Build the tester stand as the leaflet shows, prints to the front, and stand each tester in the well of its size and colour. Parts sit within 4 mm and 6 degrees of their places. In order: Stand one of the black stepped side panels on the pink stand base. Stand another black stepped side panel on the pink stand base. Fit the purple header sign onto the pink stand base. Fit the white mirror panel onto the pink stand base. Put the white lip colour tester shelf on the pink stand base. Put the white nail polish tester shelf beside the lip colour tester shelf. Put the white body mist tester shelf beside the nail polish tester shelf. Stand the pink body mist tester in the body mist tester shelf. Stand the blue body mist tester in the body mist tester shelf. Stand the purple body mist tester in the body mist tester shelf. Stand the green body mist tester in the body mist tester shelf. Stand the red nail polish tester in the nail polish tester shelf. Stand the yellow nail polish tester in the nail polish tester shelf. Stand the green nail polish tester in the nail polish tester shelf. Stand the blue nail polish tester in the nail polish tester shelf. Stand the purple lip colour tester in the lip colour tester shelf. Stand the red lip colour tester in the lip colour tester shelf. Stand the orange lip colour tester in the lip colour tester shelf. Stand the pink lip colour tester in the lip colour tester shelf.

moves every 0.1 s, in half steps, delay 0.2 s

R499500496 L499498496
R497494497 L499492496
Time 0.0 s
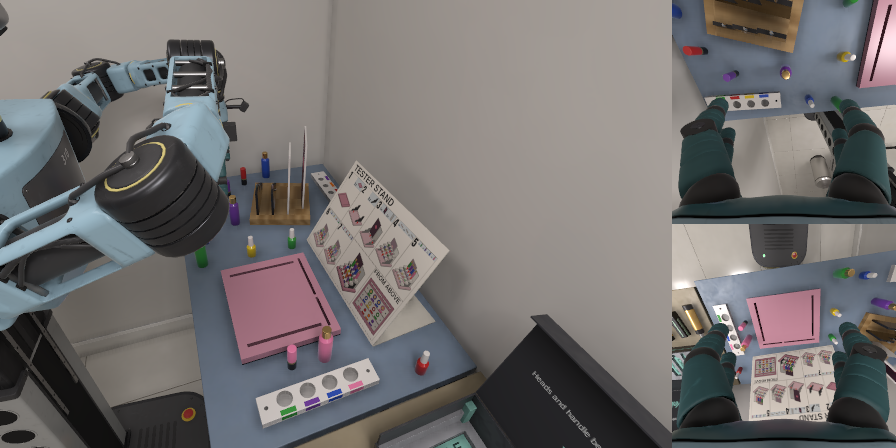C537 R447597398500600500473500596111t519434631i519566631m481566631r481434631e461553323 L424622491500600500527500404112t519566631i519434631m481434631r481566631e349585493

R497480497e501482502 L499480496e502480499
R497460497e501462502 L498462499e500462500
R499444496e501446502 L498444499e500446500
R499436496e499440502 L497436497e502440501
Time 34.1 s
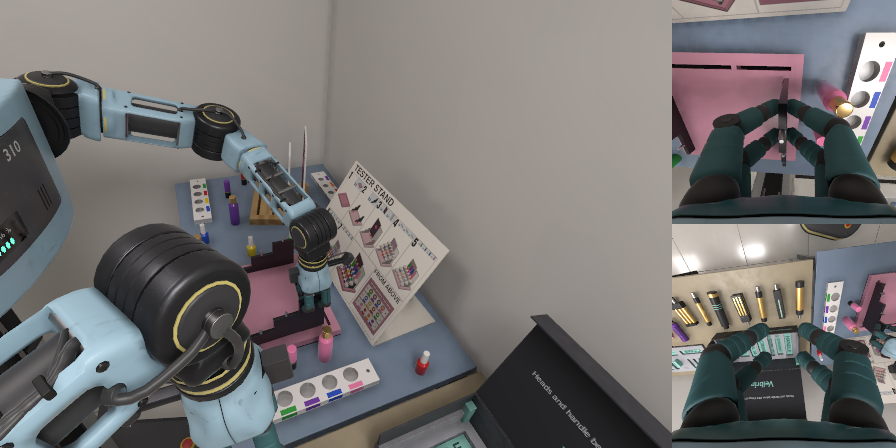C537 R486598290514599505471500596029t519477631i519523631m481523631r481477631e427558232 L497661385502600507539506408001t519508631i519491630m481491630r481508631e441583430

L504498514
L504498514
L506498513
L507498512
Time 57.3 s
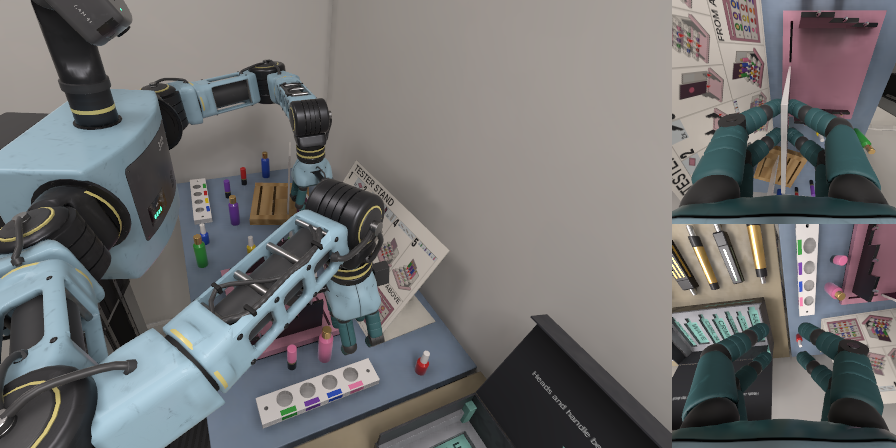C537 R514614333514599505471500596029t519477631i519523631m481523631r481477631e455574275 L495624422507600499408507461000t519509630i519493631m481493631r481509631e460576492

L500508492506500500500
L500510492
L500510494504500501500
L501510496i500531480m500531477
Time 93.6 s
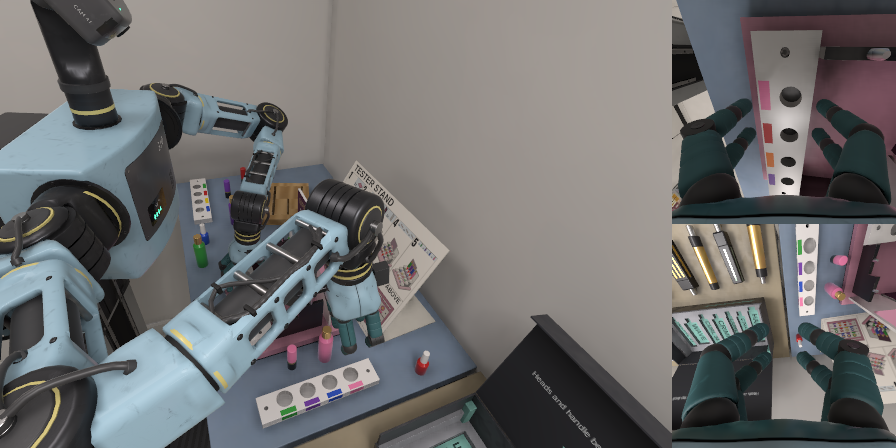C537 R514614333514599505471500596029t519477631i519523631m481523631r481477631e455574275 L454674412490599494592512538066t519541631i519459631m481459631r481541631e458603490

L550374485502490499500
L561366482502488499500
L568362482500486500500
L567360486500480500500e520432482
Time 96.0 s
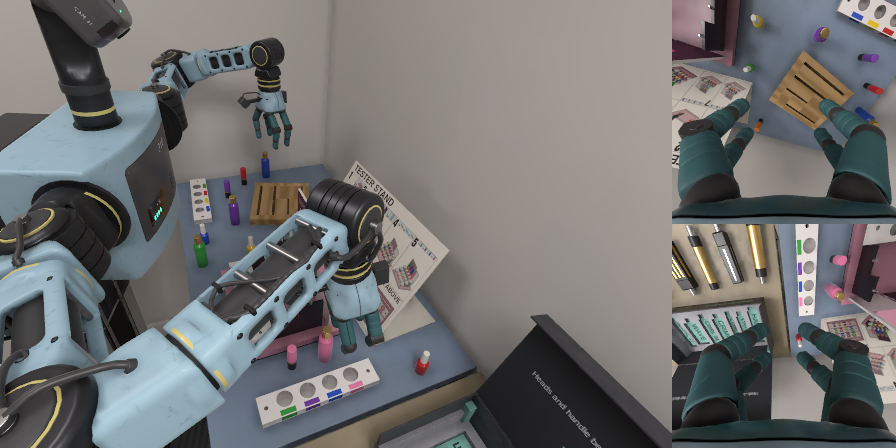C537 R514614333514599505471500596029t519477631i519523631m481523631r481477631e455574275 L459616498503600497427504568072t519544631i519456631m481456631r481544632e383582515

L411612563503426503500e406500449
L411622540503434503500e416498448
L413622521503442503500e431494450
L419614507503452503500e443494455
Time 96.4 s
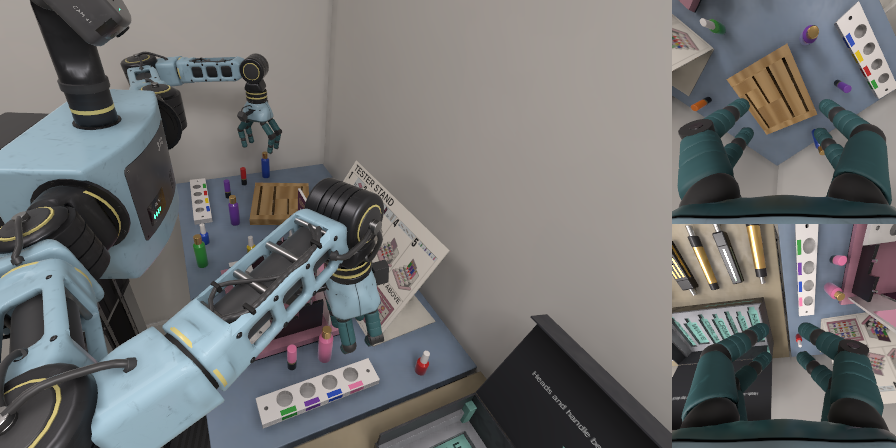C537 R514614333514599505471500596029t519477631i519523631m481523631r481477631e455574275 L448631511502600498406502533072t519544631i519456631m481456631r481544632e371582509

L431600498502460501500e457496464
L447578495501472502500e471498475
L462554496500480500500
L477530498
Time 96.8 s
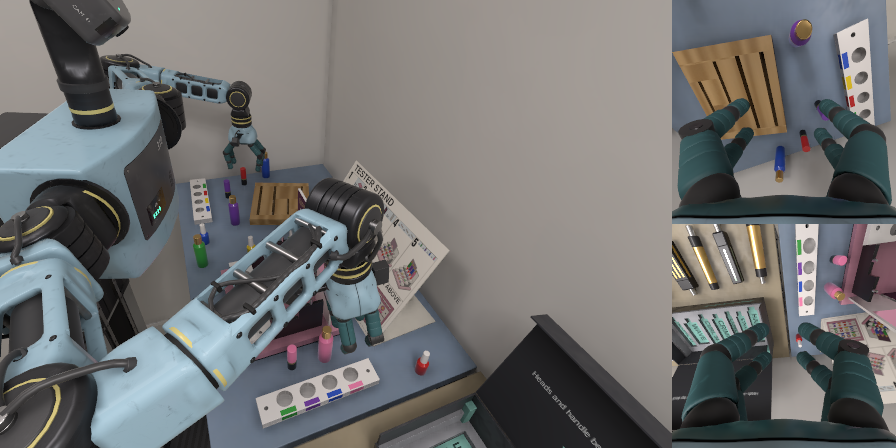C537 R514614333514599505471500596029t519477631i519523631m481523631r481477631e455574275 L434652514500600500400500501072t519544631i519456631m481456631r481544632e359582500

hold
hold
L498500499
hold
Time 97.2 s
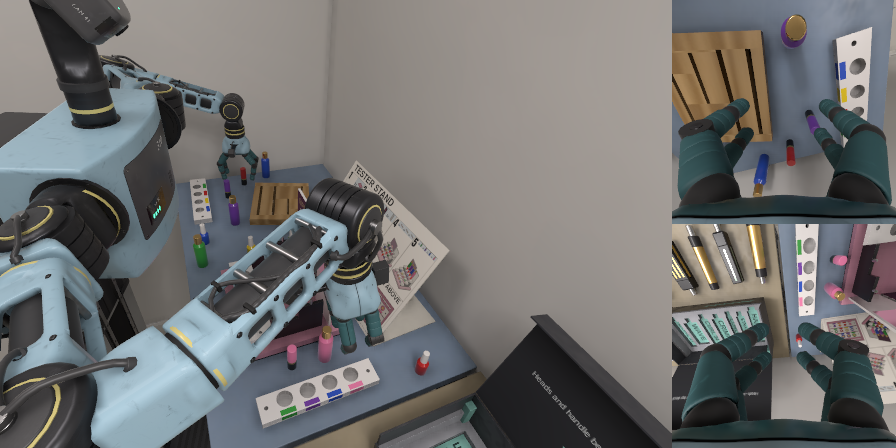C537 R514614333514599505471500596029t519477631i519523631m481523631r481477631e455574275 L430657513500600500400500495072t519544631i519456631m481456631r481544632e358582499

hold
hold
hold
L499500498
hold
hold
L498498499
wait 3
B500500505
B500500519
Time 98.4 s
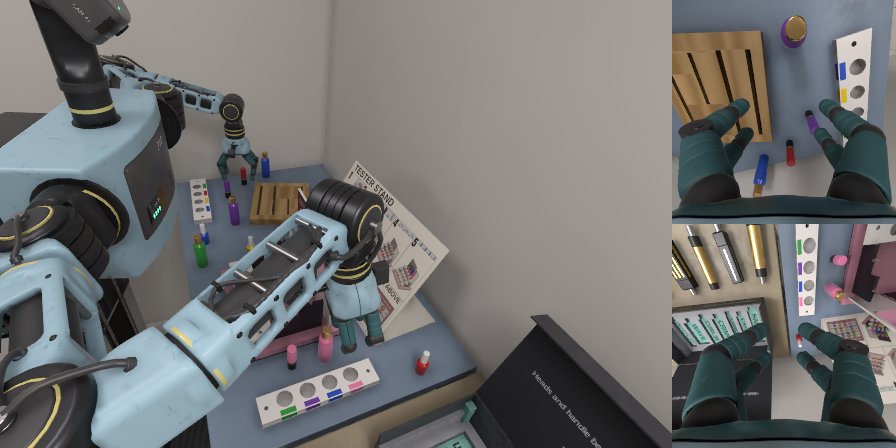C537 R514614333514599505471500596029t519477631i519523631m481523631r481477631e455574275 L430658513500600500400500495072t519544631i519456631m481456631r481544632e358581499

B501500537
B501500551
B501500559
B501500562
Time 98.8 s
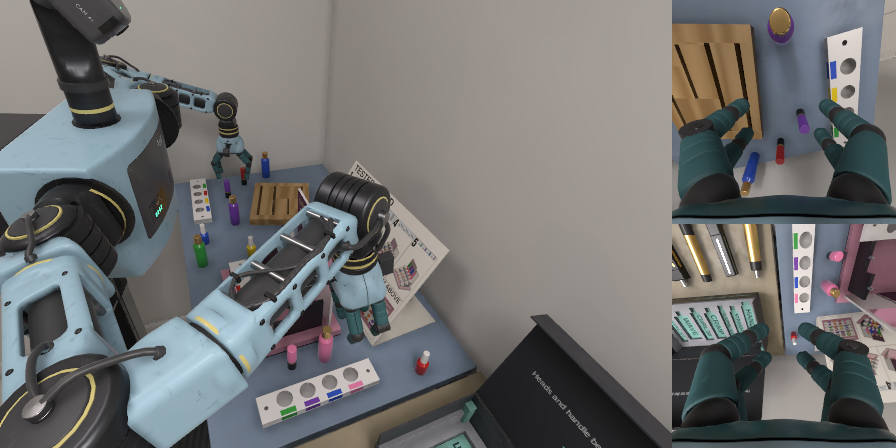C537 R517614340514599506465500594029t519477631i519523631m481523631r481477631e462574279 L423657515500600500401500489072t519544631i519456631m481456631r481544632e352581496

B500500558
B500500548
B500500533
B500500515
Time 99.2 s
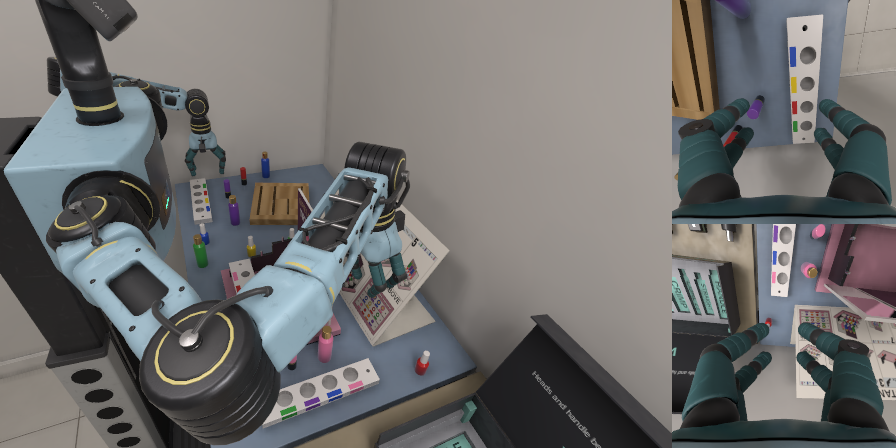C537 R524614363513599508449500586029t519477631i519523631m481523631r481477631e481574293 L400658518500600500404500471072t519544631i519456631m481456631r481544632e334581487

hold
hold
L501524498 B500500500
L502550499
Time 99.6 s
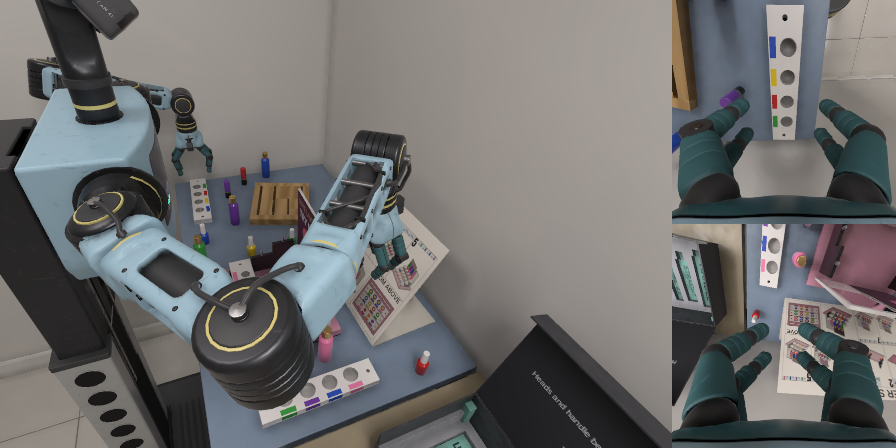C537 R525614371512599508444500583029t519477631i519523631m481523631r481477631e487574298 L392658518500600500406500466072t519544631i519456631m481456631r481544632e328581483

L504580499e517510533
Re499504498 L504592499e522516537
L503584497e523516533
L501562498e517512524
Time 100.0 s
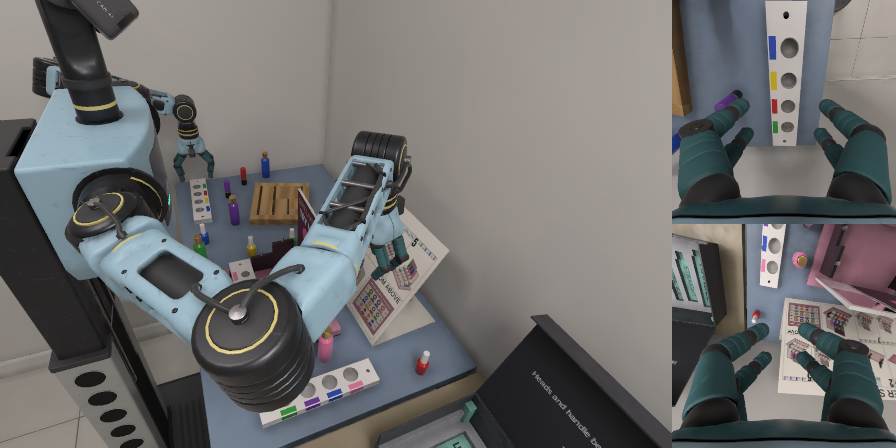C537 R525614371512599509444500583029t519477631i519523631m481523631r481477631e487574298 L393667518500600500406500465072t519544631i519456631m481456631r481544632e331583488

L499536496502502499500
hold
hold
L498500499500500500500
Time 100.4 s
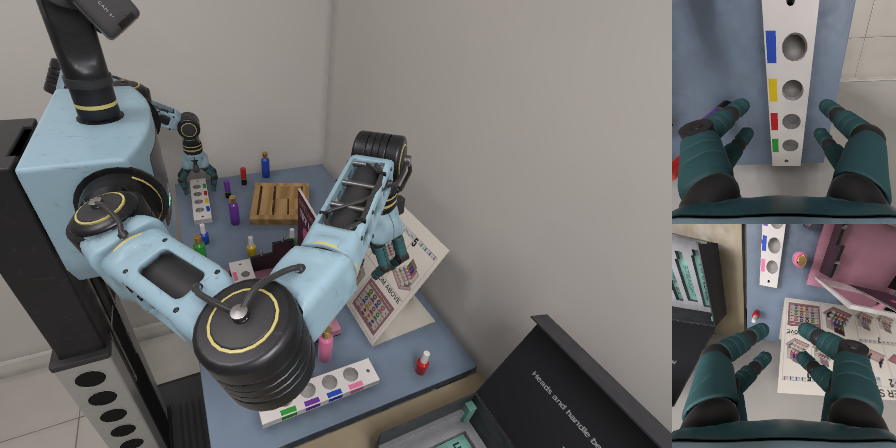C537 R526614371512599509444500583029t519477631i519523631m481523631r481477631e487574298 L394677518500600500406500466072t519544631i519456631m481456631r481544632e333584491

hold
hold
L496514501
L492528500
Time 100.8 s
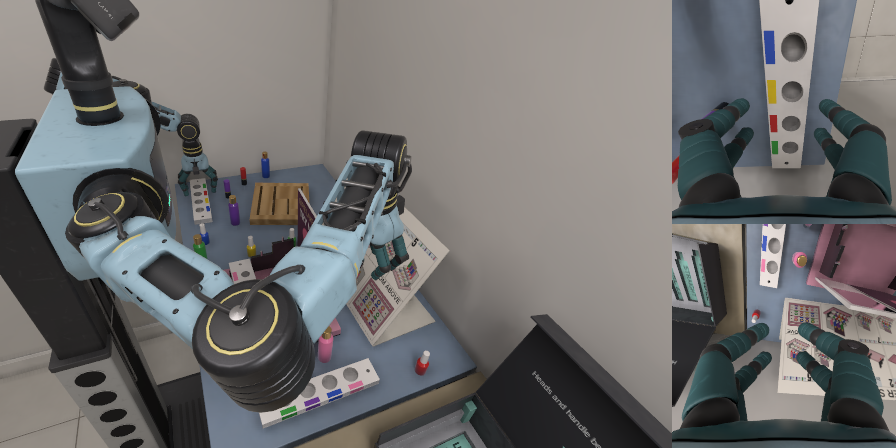C537 R526614371512599509444500583029t519477631i519523631m481523631r481477631e487574298 L394677518500600500406500466072t519544631i519456631m481456631r481544632e333584491

L492540500
L492546500
L494542500
L496534499t500495500i500505500m500505500r500496500
